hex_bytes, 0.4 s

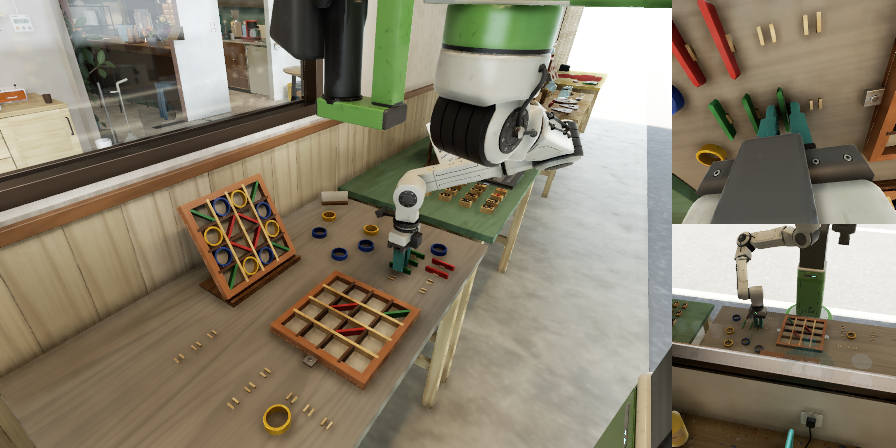R 195 628 843, 0 100 0, -59 0 -80, 20. Base. Camera 650, 1 51 86, 100 -2 0

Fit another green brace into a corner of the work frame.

7F88018217F27FE7F5FFF800800800
